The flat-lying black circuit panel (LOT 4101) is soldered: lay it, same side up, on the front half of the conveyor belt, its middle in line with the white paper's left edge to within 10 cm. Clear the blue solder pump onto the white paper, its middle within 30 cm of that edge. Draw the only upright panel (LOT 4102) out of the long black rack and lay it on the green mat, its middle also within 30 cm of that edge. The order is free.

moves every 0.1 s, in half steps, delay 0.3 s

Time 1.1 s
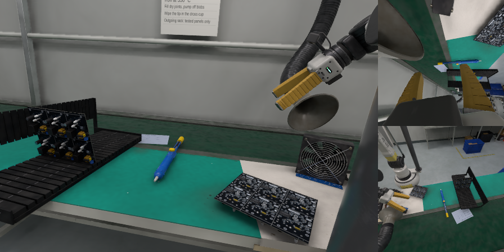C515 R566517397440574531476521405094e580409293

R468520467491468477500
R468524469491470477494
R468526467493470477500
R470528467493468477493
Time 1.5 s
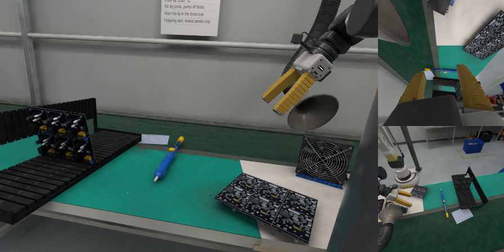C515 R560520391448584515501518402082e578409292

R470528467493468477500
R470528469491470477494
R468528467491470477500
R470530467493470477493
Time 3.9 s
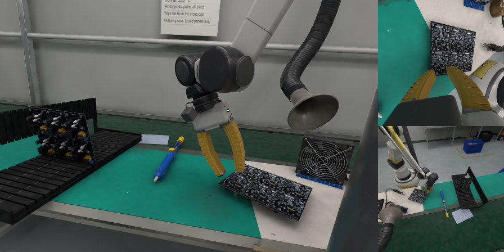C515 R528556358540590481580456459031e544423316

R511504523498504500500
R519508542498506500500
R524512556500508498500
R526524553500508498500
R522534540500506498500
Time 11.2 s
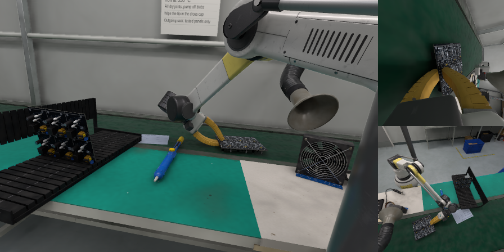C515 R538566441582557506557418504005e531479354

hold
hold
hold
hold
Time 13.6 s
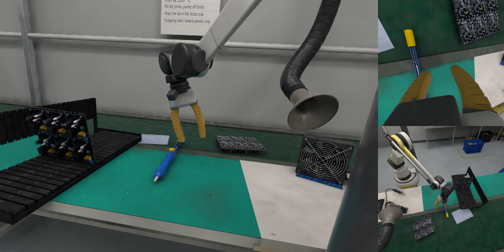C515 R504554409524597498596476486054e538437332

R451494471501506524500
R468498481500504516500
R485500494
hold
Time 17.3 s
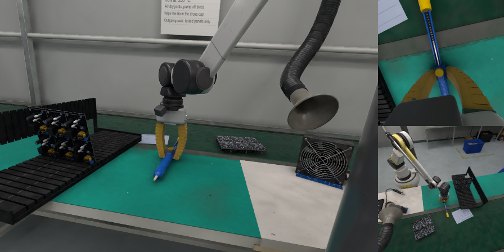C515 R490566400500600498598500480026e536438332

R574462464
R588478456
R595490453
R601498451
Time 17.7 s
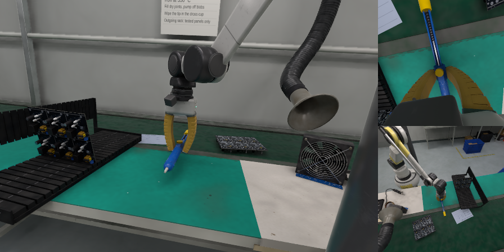C515 R500558395499600499598500481026e544429325

R599498451498498498500
R601500449
R599500451
R599500451500500498500
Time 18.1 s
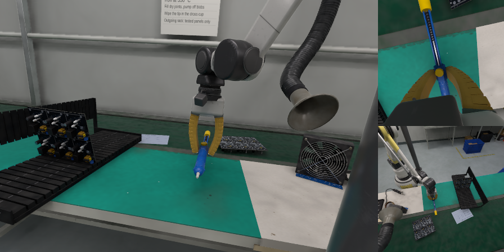C515 R520557385499600499598501481026e553421318

R597502451
R591510454
R584518461
R567530468
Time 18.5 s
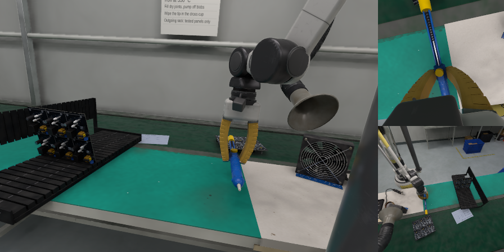C515 R540557374499600499598501482026e562416312

R552540476
R533540486
R519534492
R508522495
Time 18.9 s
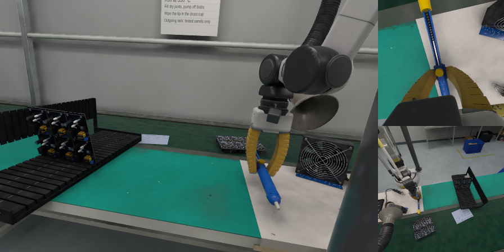C515 R554563367499600499598501481026e566417314

R502512500
hold
hold
hold
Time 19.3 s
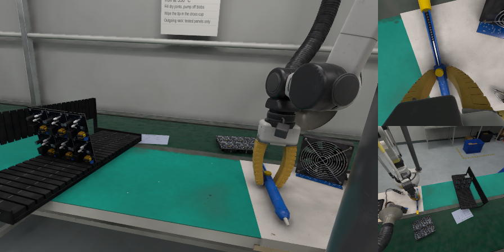C515 R557568366500600498598500481026e566419320

R500500500500500500530
hold
hold
hold
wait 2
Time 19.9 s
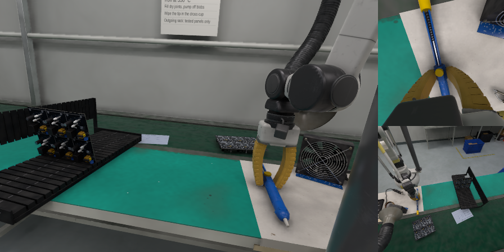C515 R557568366500600498598500481030e566420320

hold
hold
R500492500
R498478500
R490458501
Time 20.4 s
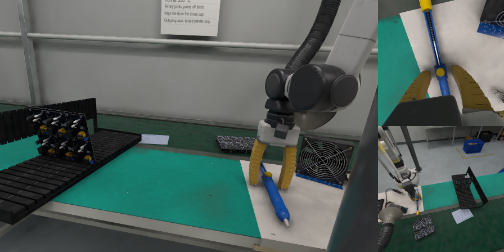C515 R557568366500600498598500481057e566420320

R478442502502496502497
R462440502506490503500
R446444502513484507500
R430456502517476508500
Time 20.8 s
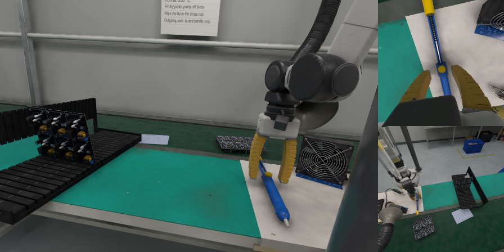C515 R555560366500600498598500482057e567415311

R422470503519472510496
R416476503521470510500
R414478501521468512500
R416478501521468512500
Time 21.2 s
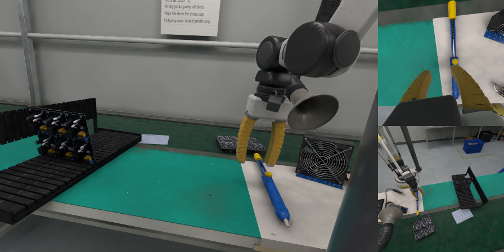C515 R542551367495600508600505497052e567411298

R414478501521468512496
R416476501521468512500
R414476501522468514500
R416476501520468514500
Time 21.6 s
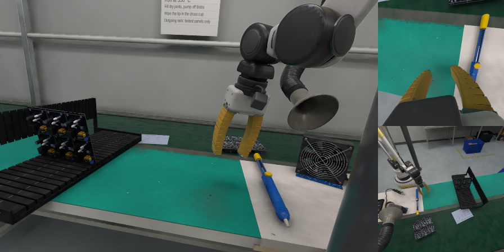C515 R527547367488597519598509518049e566410293

R416478501519468512496
R416478501521468512500
R414476501521468512497
R414476501521466512500
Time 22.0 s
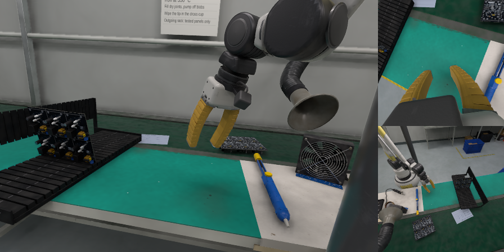C515 R507541368474592529590512543045e565409289

R414476501521466512497
R414478501521468512500
R416476501521468512500
R414476501521468512500
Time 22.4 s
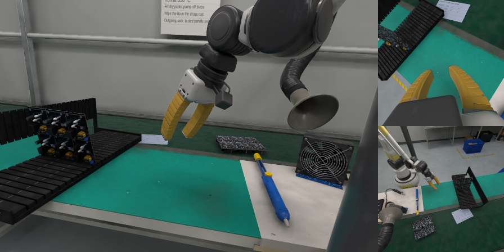C515 R490536368461585535576509564041e562409290

R414476501521468512496
R414476501521468512500
R415476499519466512497
R415476499519466512500
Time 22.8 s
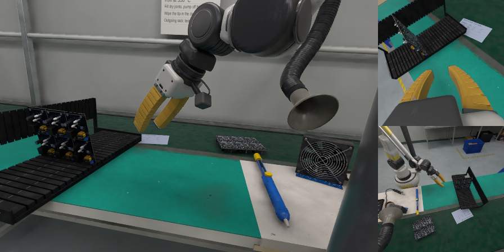C515 R475532369449578537563504578039e559410291

R416478501519468512500
R420478501519470510500
R430480500519474510497
R450486500513480509500
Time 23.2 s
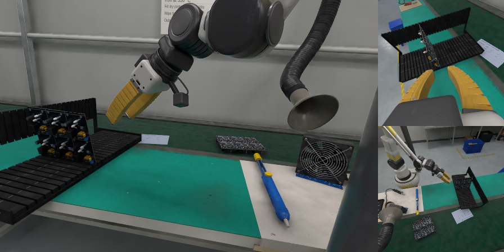C515 R456527369435568533541495591036e553412295

R466490500509486505500
R484496500
R494498499502498502500
hold
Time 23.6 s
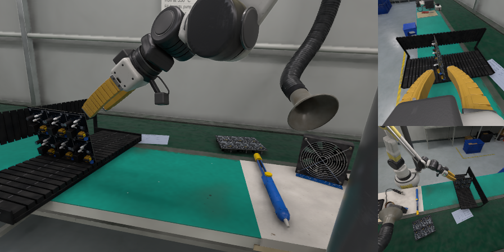C515 R444524369427562529527487595034e548414298

hold
R492504505
R485512508
R473520511
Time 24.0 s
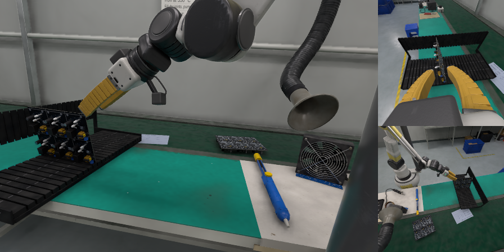C515 R444524369426561529527486595034e548414299

R467524514
R467526514
R471524511
R481516506
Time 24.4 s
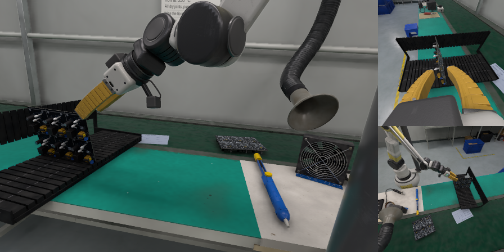C515 R440526371426561529527486595034e545416301

R489508505
R494504503
hold
hold
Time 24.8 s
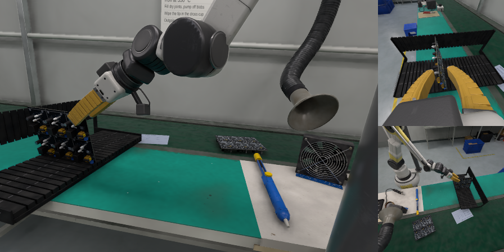C515 R434531373426561529527486595034e539420305

R502500500500500500465
hold
R500500500
hold
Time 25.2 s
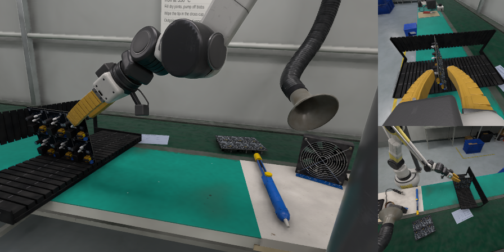C515 R434531373426561529527486595034e538420306

hold
hold
hold
hold
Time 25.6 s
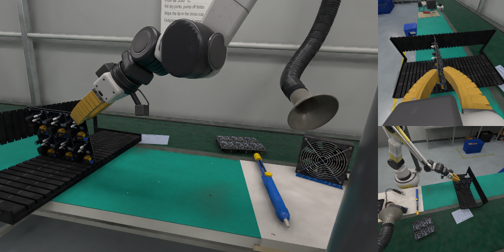C515 R434531373426561529527486595000e538420306

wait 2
R500496502
R500490502
R502474504
R502458504
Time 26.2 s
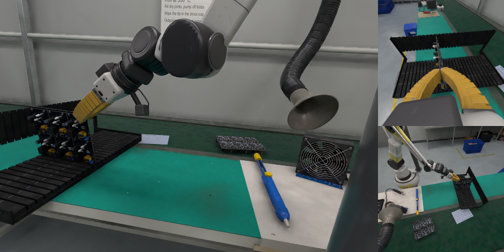C515 R434531373426561529527486595000e539420305

R506438503
R512420503
R520414500
R524416497
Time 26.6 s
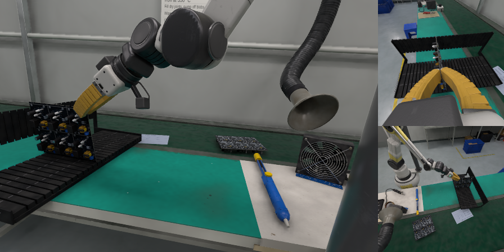C515 R434525374427562529527487595000e544417302

R520434496
R514458496
R506482499
hold
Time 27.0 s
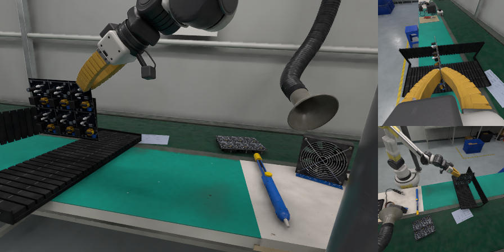C515 R439508374427562529527487595000e554411293

hold
R500500500
hold
R508500501500502498500
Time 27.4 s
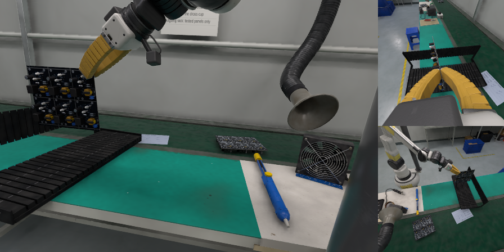C515 R440504373427561529527486595000e556411292

R516504502501506494500
R533508504502514486500
R545512505504520479500
R553512508505524475500
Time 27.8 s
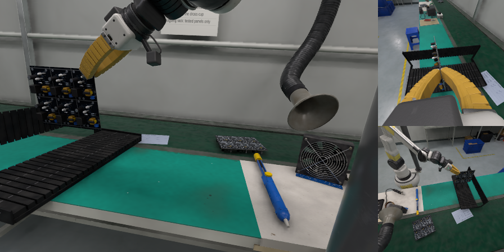C515 R441504374428562530527486595000e557411291

R559514510505526473500
R561514509505528473500
R564514511505528473500
R564514511505528471500
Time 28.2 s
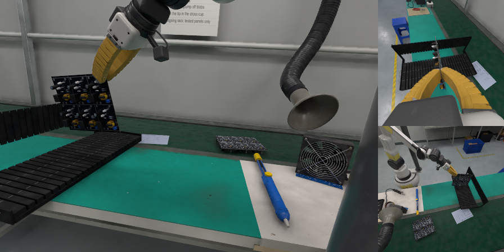C515 R450507375443571540538479590000e560409287

R564514511505528471500
R563514509507528471500
R561514509505526471500
R561514509505526471500
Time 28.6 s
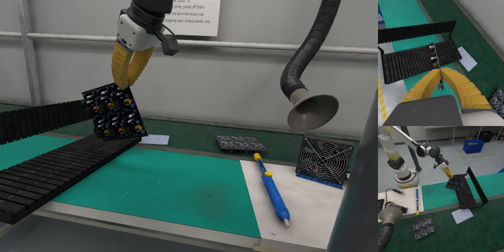C515 R463510377467579551549468581000e561409285

R563514509505528471500
R563514507505528469500
R563514507505528469500
R563514509505528471500
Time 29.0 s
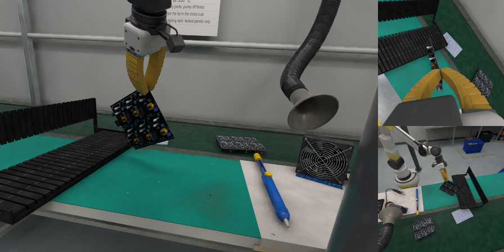C515 R476513379492581558555455570000e558410286

R563514509505528471500
R563514507505526469500
R563514507505528469500
R563514507505528471500
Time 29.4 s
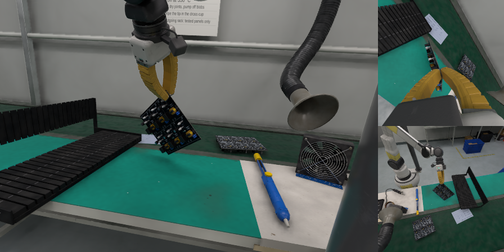C515 R489515380520578559558442558000e552411290

R563514507505528471500
R557520508503524472500
R545528505503522475500
R526540499502516484500
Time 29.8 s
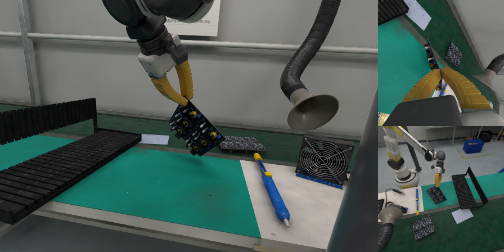C515 R502518382546570555554429545000e544415296

R505550489501510490500
R484552480
R469554475
R462556470
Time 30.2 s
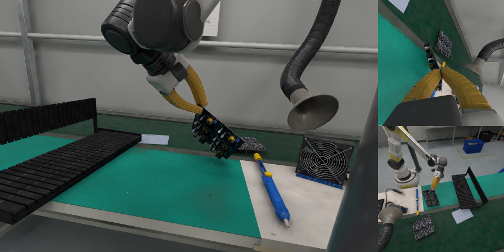C515 R510525382562561549549421537000e535421303

R460560468
R460566468
R460574470
R465576474
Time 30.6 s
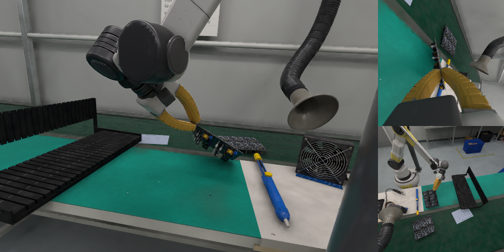C515 R504534377563560549548420536000e528426305

R471576477
R478570482
R483562488
R489546493
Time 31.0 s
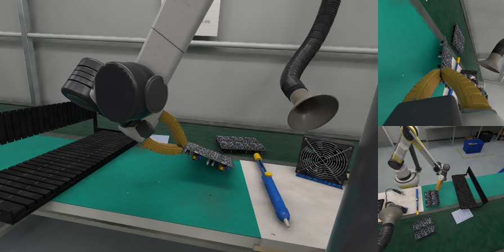C515 R496551371564560549548420536001e513438307

R493536495498500500500
R496524496
R496514498
hold
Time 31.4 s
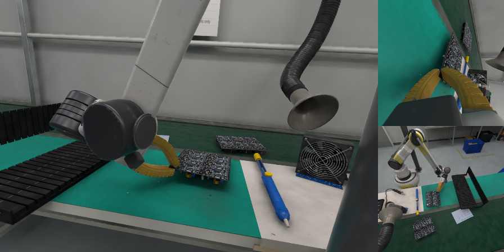C515 R493561369564560549548420536002e508445309

hold
hold
R500500500498500502512
hold
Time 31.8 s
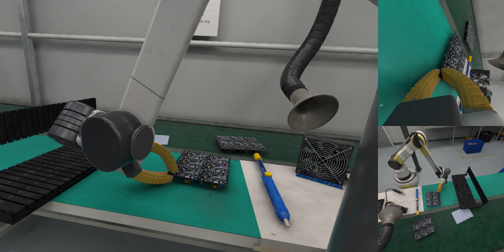C515 R492565368564560549548420536003e506448309

hold
hold
hold
hold
hold
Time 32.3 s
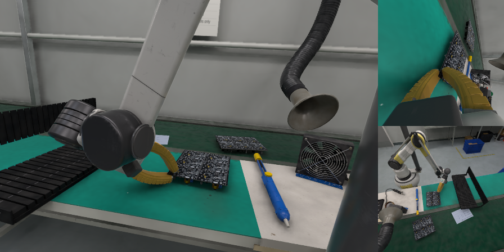C515 R492564368564560548548420536016e506447309

hold
R495502494
R489500489
R478490482
R472476479500500500515
